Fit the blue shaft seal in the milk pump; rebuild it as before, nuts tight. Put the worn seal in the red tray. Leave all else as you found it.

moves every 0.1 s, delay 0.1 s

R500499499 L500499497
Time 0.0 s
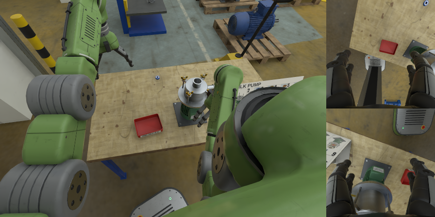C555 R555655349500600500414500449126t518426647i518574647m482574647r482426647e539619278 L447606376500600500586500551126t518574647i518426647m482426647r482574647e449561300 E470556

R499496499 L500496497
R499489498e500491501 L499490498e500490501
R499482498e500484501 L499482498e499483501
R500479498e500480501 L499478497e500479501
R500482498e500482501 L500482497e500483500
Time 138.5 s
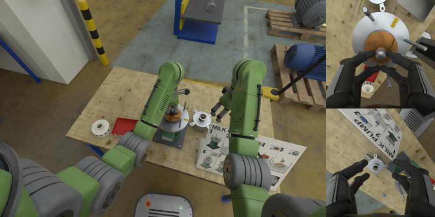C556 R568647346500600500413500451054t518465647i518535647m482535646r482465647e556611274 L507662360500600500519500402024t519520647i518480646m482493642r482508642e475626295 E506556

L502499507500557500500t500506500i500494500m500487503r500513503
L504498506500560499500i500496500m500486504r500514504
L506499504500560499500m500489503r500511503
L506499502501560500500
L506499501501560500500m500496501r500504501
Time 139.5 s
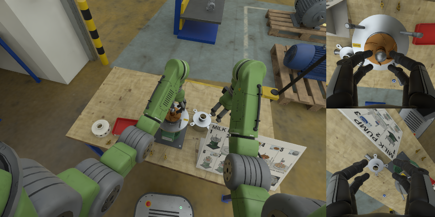C556 R568647346500600500413500451054t518465647i518535647m482535646r482465647e556611274 L512662364500600500404500529036t519526647i518475646m482474646r482526647e477619298 E506556

L501499494500559500500
L500499494500559500500
L499499494500560500500
L498499495501560500500
L497499496500560499500
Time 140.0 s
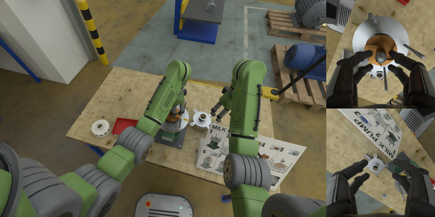C556 R568647346500600500413500451054t518465647i518535647m482535646r482465647e556611274 L513662361500600500481500598036t519526647i518475646m482474646r482526647e477616295 E506556

L496500496500560500500
L496499497500559500500
L497499498500559500500
L497499499500560500500
L497500500500560500500
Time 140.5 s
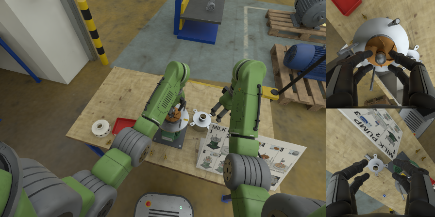C556 R568647346500600500413500451054t518465647i518535647m482535646r482465647e556611274 L512662360500600500578500563036t519526647i518475646m482474646r482526647e476613293 E506556

L497499500500560499500
L498499500500560499500
L498499501500559500500
L499499501501556500500
L500499500501535500500
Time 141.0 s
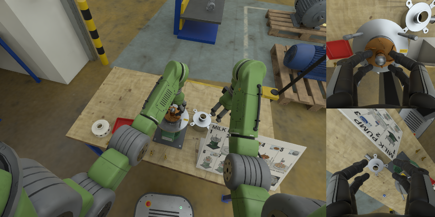C556 R568647346500600500413500451054t518465647i518535647m482535646r482465647e556611274 L511662361500600500592500460036t519526647i518475646m482474646r482526647e475608293 E506556

L500500499500513500500
hold
L499499499
Lt500497500i500502500m500502500r500497500
Lt500495500i500504500m500505500r500495500
Lt500495500i500504500
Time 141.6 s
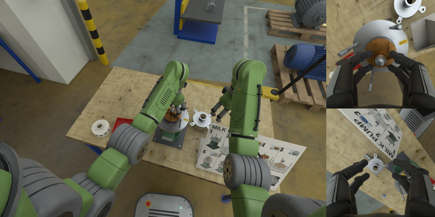C556 R568647346500600500413500451054t518465647i518535647m482535646r482465647e556611274 L511662361500600500575500434035t519526647i518475646m482475646r482525647e475607293 E506556

L499499499500499500500t500495500i500504500m500505500r500495500
Lt500495500i500504500m500505500r500495500
Lt500495500i500504500r500495500
Lt500495500i500504500m500505500r500495500
Lt500495500i500504500m500505500r500495500e499491499
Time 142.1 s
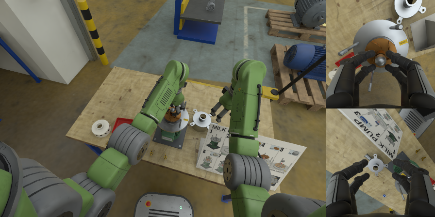C556 R568647346500600500413500451054t518465647i518535647m482535646r482465647e556611274 L511662361500600500576500435020t519517647i518481646m482482646r482518647e475607293 E506556

Lt500495500i500504500r500495500e499491499
Lt500495500i500504500m500505500r500495500
Lt500495500i500504500m500505500r500495500
Lt500495500i500504500m500505500r500495500
Lt500495500i500504500m500505500r500495500
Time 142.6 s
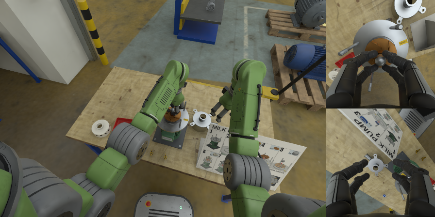C556 R568647346500600500413500451054t518465647i518535647m482535646r482465647e556611274 L511662361500600500576500435007t519509647i518486646m482488647r482511647e475605293 E506556

Li500504500m500505500r500495500
L499500498500496499500i500504500m500505500
L499500499500476500500i500505500
L499499499500454500500i500505500
L500499499500442500500t500497499i500503499m500504498r500495498
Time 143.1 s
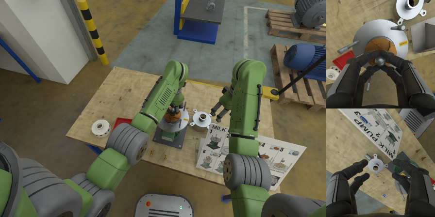C556 R568647346500600500413500451054t518465647i518535647m482535646r482465647e556611274 L511662361500600500584500446000t519506647i518491647m482493647r482507647e475606293 E506556

L499499499500439500500t500492497i500508496m500511495r500489495
L499499499500439500500t499488494i500513493m500516492r500484492
L499499499500439500500i500514493m500517492r500484492
L500499499500438500500
L499499499500438500500t500489495i500514493m500517492r500484492
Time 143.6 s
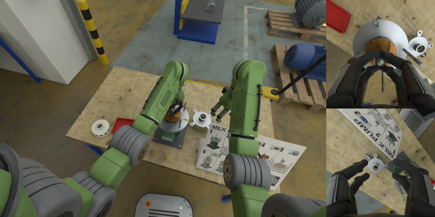C556 R568647346500600500413500451054t518465647i518535647m482535646r482465647e556611274 L511662361500600500588500548000t519504647i518493646m482494647r482505647e475611293 E506556

L499499499500439500500
L499499499500439501500
L500499499500439501500t500490495r500485493
L500499499500438500500i500513494m500516492
L499499499500438500500
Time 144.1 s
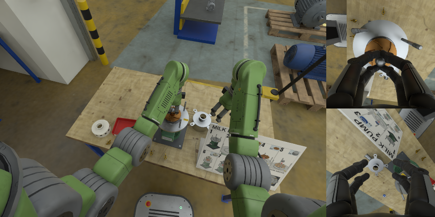C556 R568647346500600500413500451054t518465647i518535647m482535646r482465647e556611274 L511662361500600500507500600000t519504647i518493646m482494647r482505647e476615294 E506556

L499499499500439500500
L499499499500439500500
L499499499500439500500
L499499499500438500500
L499499499500438500500
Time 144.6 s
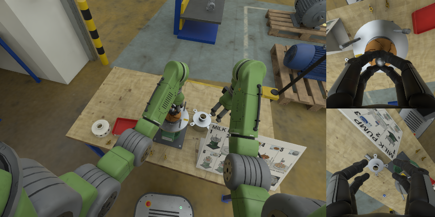C556 R568647346500600500413500451054t518465647i518535647m482535646r482465647e556611274 L511662361500600500408500540000t519504647i518493646m482494647r482505647e476619295 E506556

L499499499500439500500
L499499498500439500500
L500499499500439500500
L499499499500439500500
L499499499500439500500
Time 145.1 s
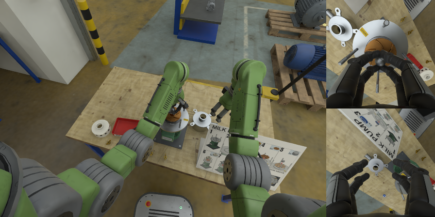C556 R568647346500600500413500451054t518465647i518535647m482535646r482465647e556611274 L511662361500600500424500435000t519504647i518493646m482494647r482505647e477623296 E506556

L499499499500442500500
L499499499500463500500
hold
hold
Lt499490495
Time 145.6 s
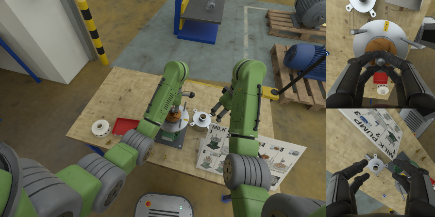C556 R568647346500600500413500451054t518465647i518535647m482535646r482465647e556611274 L511662361500600499490499400000t519504647i518493646m482494647r482505647e477624297 E506556

Lt499491495i500512494m500515493r500486493
L499496498t499491496i500511495m500514494r500487494
L499494498t500492496r500488494
L499493499i500511495
L500493499t500493497i500510496m500512495r500489495
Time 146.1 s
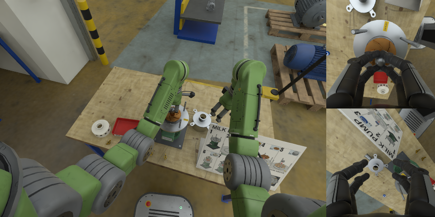C556 R568647346500600500413500451054t518465647i518535647m482535646r482465647e556611274 L511660361500600500490500401000t519504647i518493646m482494647r482505647e477624297 E506556

L499493499
L499493499i500509496
L499494499m500511495r500490495
Lt499494497i500508496e499492498
hold
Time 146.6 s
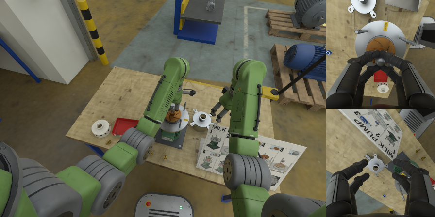C556 R568647346500600500413500451054t518465647i518535647m482535646r482465647e556611274 L511658361500600500490500401000t519504647i518493646m482494647r482505647e477622297 E506556

Li500507497m500510496r500491496
Ri500499500r500501500 Lt500495498m500509496r500492496
Rt500505500i500495500m500495500r500505500 L499489498501501500500i500507497
L497473498501504500500
Rt500505500i500494500m500495500r500505500 L492461496500514500500
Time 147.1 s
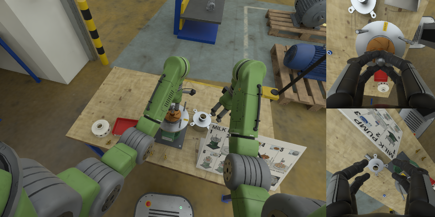C556 R568647346500600500413500451050t518467647i518532647m482533646r482467647e556611274 L511655361500600500488500401000t519504647i518492646m482494647r482506647e477621297 E506556

Rt500505500i500494500m500495500r500505500 L486458493499527500500
Rt500505500m500495500r500505500 L482465491499536500500m500510496r500491496
Rt500502500i500496499m500497500r500504499 L480477492500540500500t499494497i500508496m500511495r500490495
Rt500506499i500491498m500492499r500509498 L479488492500541500500t499493497i500509496m500512495r500489495
Rt500501500i500500499m500499500r500501500 L480494492500542500500
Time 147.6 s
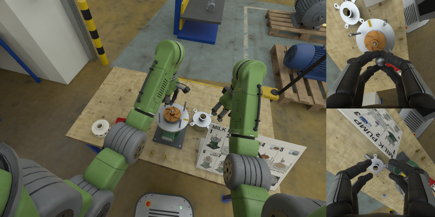C556 R568647346500600500413500451036t518474647i518525647m482527646r482474646e556611274 L504639358500600501438501422000t519504647i518492646m482494647r482505647e473604293 E506556

R490499503i500502500 L480498492499542500500i500510496r500488495
R474498507 L480501491499542500500i500509496r500489495
R457496513t500499500 L480503491500542501500m500511495
R445495517t500499500 L480505491500542501500t500494497
R438496519501501500500 L480508492500541500500e490503490
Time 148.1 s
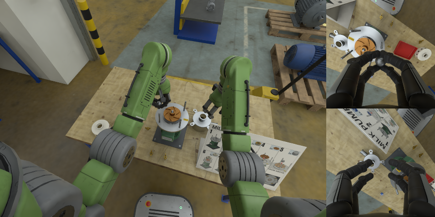C556 R555647350500600500413500451035t518475646i518525646m482526646r482474647e553611277 L493639354500600500401500486000t519504647i518492646m482494647r482505647e466601286 E506556

R435496520 L479511492500541500500
R435497520e475480520 L480515491500542500500e492513491
R436497521e474475520 L480517491500542501500e492515491
R441506519 L481525490500541501500t499493497
R450517515e486503512 L481533491500541500500e491520488
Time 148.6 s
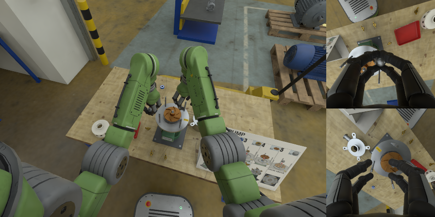C556 R522646361501600499412500452036t518474646i518526646m482526646r482474647e541604287 L483646350500600500419500558000t519504647i518492646m482494647r482505647e462605279 E506556

R465526510 L482542492500540500500
R481535505 L483553492500538501500
R494534502 L486560493500532501500t500494497
R500529500 L490563494500524500500
R502521499e501517499 L493565495501517500500e498514495
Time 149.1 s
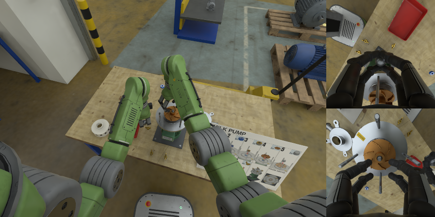C556 R509660365500600500412500452036t518474647i518526646m482526646r482474647e534607292 L475672346500600499471501596000t519504647i518492646m482494647r482505647e458616272 E506556

R502516499501500500500 L494565496501513500500
R501510499 L495565496501512500500
L495562497502511500500
L496556497502509499500
L497547498501507499500
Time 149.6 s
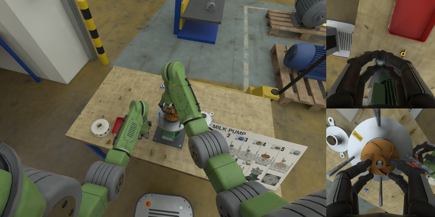C556 R509665365500600501412501452036t518474647i518526646m482526646r482475646e534612292 L472705344499600499495501600000t519504647i518492646m482494647r482505647e457625271 E506556

L498536499501505500500
Rr500499500 L499527499
L500519499
L500514500501500500500
Rr500498501 L500509499
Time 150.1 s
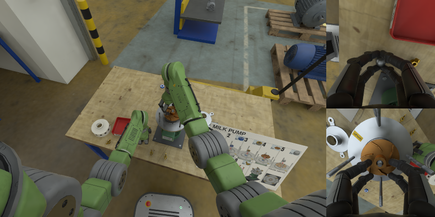C556 R509665365500600501412501452036t518474647i518526646m482526646r482475646e534612292 L471722344500600499501501600000t519504647i518492646m482494647r482505647e457630274 E506556

L500503500501500500500
Rr500498501
Lt499493497
hold
hold
Lt500502500i500498500
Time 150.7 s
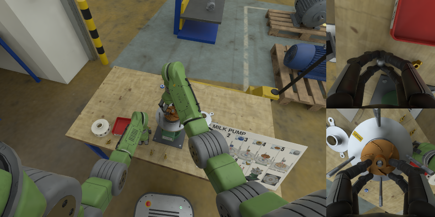C556 R509665365500600501412501452036t518474647i518526646m482526646r482474647e534612292 L471723344500600500501500600000t519504647i518492646m482494647r482505647e457630275 E506556

hold
Rr500498500 Li500498500
Lt499502499i500498500
Lt499502499
Rr500498501 Lt499502499i500498500
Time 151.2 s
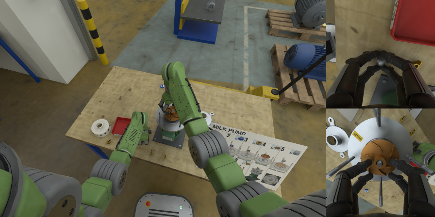C556 R509665365500600501412501452036t518474647i518526646m482526646r482474646e534612292 L471723344500600500501500600001t519507646i518490646m482494647r482505647e457630275 E506556

Lt499503500i500498500
Lt499503500
Lt499503500i500498500
Rr500498501 Lt500503500i500498500
Lt500503500
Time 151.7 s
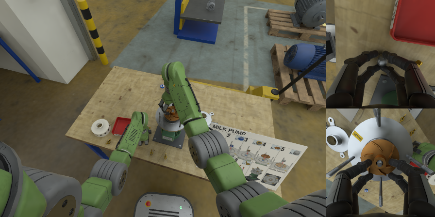C556 R509665365500600501412501452036t518474647i518526646m482526646r482474647e534612292 L471723344500600500501500600008t518511646i518487646m482494647r482505647e457630275 E506556

Lt501503500i500498500
Lt501503500
Lt501503499i500498499
L501500499t500503499
L502500499t500503499i500498499
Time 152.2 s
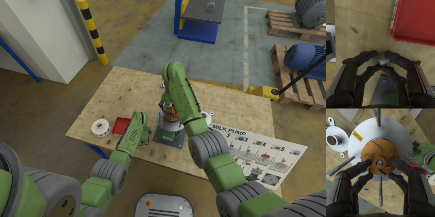C556 R509665365500600501412501452036t518474647i518526646m482526646r482474647e534612292 L471723344500600500501500600015t519516646i518485646m482494647r482505647e457630275 E506556

Lt499505500i500497500
Rr500498500 Lt499506501i500496501
Lt500507502i500496501
Lt500507501i500496501
Rt500505500i500495500m500495500r500506500 Lt500497501i500499501m500486500r500515500
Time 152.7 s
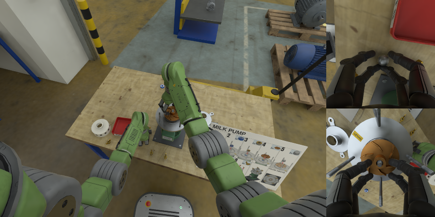C556 R509665365500600501412501452036t518474647i518526646m482526646r482474647e534612292 L471723344500600500501500600028t518524646i518480646m482494647r482506647e457630275 E506556

Rt500511500i500490500m500489500r500511500 Lm500485499
Rt500504499i500494499m500494499r500506499 Li500501500r500514500
Rt500511496i500484494m500484494r500516494 Lm500493500r500506500
Rt500516492i500476489m500478489r500522489 Lr500502500
Rt500518493m500479491r500520491
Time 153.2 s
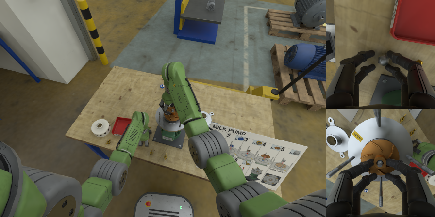C556 R509666365500600500412500452023t519479646i518518645m482517645r482488644e534612292 L471724344500600500501500600024t518520647i518480647m482480646r482520647e457630275 E506556

R501490499t499514495i500486495m500486495r500506498 L500490499t500500499
R501474499t499515494i500484494r500500501 L500475500e498499492
R501456500t499519492i500480492m500490496r500502500 L498459502500498500500
R500443500t499520491i500477489m500487494r500506497 L493448504500494500500
R502443494501502500500 L489440507500490500500
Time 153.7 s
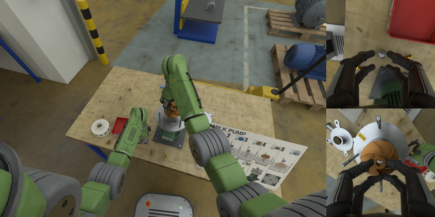C556 R509654365500600501412500452022t519480646i518517645m482511643r482499639e534609292 L470712345500600500499500600024t518520646i518480647m482480647r482520647e456630271 E506556

R505449485502505501500 L486437509499487500500
R510464472505508502500t500519492e510491473 L485439510499487500500e499488507
R515480461507512503500e515507457 L486444509499487500500
R519493452508515504500e518521448 L487447508499488501500
R521504446508517505500t500520491i500477489m500489495e520531442 L487444509499488501500
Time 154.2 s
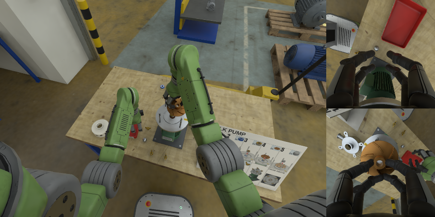C556 R514637352497599510406501465022t519480646i518517645m482511643r482500639e538604281 L463683350501600501477500597024t518520646i518480647m482480647r482520647e455624271 E506556

R522515443508517505500e521536437 L486442510499487500500e498473517
R520528447505516504500e520535439 L485443510499487500500e497470517
R517540453500515503500 L486447509499488501500
R513553465495512501500 L488456508499490501500
R509560476492508499500 L491465507500492500500
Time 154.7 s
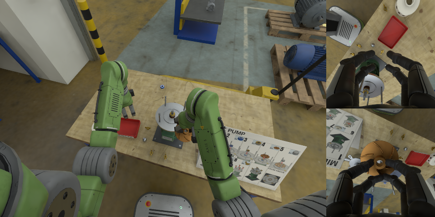C555 R524650328494598521400496493021t519480646i518517645m482511643r482500639e548622251 L455654355500600500457500590024t518520646i518480647m482480647r482520647e453610280 E506556

R506564485490505498500 L494480504
R504565489490503498500
R503565491492502498500
R502565492493502498500
R501564494495502498500m501490496
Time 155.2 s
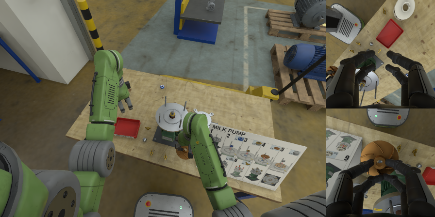C556 R527685320499600505400499501021t519480646i518517645m482511643r482500639e550633244 L454647356500600500452500588024t518520646i518480647m482480647r482520647e453605282 E506556

R501562496497501499500
R501554497498500500500
R500544498
R500532498 L500499499500499500500
R500524498501500500500t499520491i501476488m501490496
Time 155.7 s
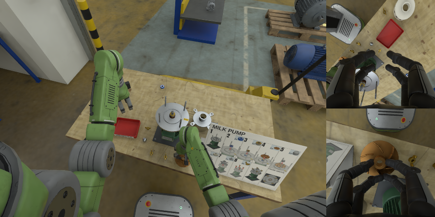C556 R528714319500600499400500502021t519480646i518517645m482511643r482500639e549639246 L454647356500600500452500588024t518520646i518480647m482480647r482520647e453605282 E506556

R500518499
R500513499
R500506500
hold
hold
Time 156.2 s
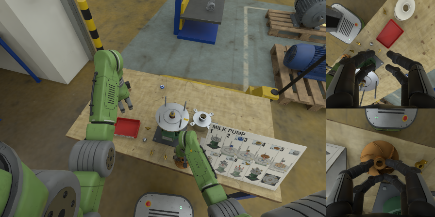C556 R528722319500600500400500502021t518480646i518517645m482511644r482500639e549641247 L454647356500600500451500587024t518520646i518480647m482480647r482520647e453605282 E506556

Rt500516494i501481492m501492497r500504498
R500500499500499500500t500506498i500492497m500497499r500501499
Rt500499500i500501500m500501500r500499500
R500500499501501500500t500499500m500501500
R500499499501501500500t500499499i500502500m500502499r500498500
R500496499t500498499i500502500m500502499r500497500
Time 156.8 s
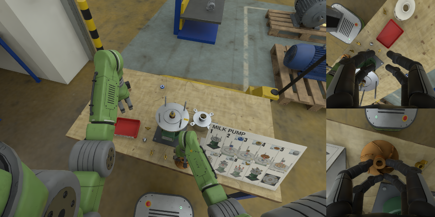C556 R528722319500600500400500502025t518477646i518518645m482513644r482499639e549641247 L454647356500600500451500587024t518520646i518480647m482480647r482520647e453605282 E506556

R500483499t500496500i500505501m500506501r500493502
R500467499t500495500i500506501m500509502r500483505
R500451500t500497501m500509502r500482506
R500441500t500500501i500503501m500507502r500484505
R500436502499499500500i500502501r500490503
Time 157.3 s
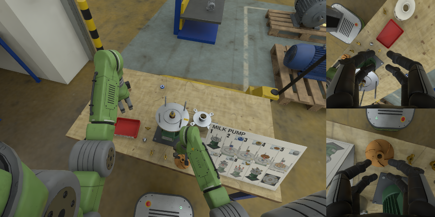C556 R527707319500600501400500502036t518473646i518524646m482522646r482482644e550639245 L454647356500600500451500587024t518520646i518480647m482480647r482520647e453605282 E506556

R499434503m500503501
R498433505499498499500r500497501
R497433506499498499500
R496434509499497500500
R494436514499495500500
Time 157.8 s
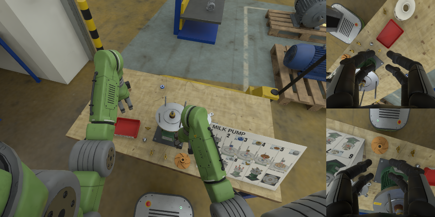C556 R527672322500600501400500499036t518474647i518526647m482526647r482475646e549631249 L454647357500600500451500587024t518520646i518480647m482480647r482520647e453605282 E506556

R490441525499491500500
R486449536499487499500
R483463548500483499500
R480477555500480500500
R479492557500479501500
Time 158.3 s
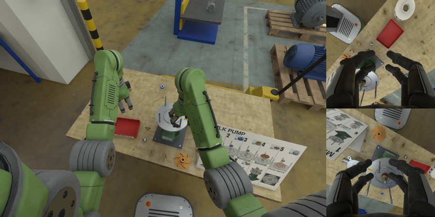C555 R520647340501600500403501477036t518474647i518526647m482526647r482475646e542612268 L454647357500600500451500587024t518520646i518480647m482480647r482520647e453605282 E506556

R480503553501481501500
R485520539502486501500
R491533523502491501500
R496539509502495501500 L501499497
R499538501
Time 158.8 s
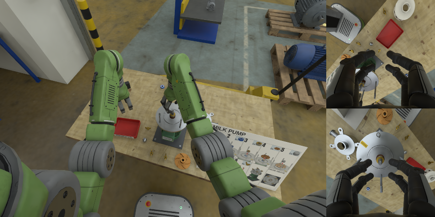C556 R512655360501600498412500453036t518474647i518526647m482526647r482475646e535610289 L454647356500600500451500587024t518520646i518480647m482480647r482520647e453605281 E506556

R501533498
R501527498
R501520499
R501514499
R501507499
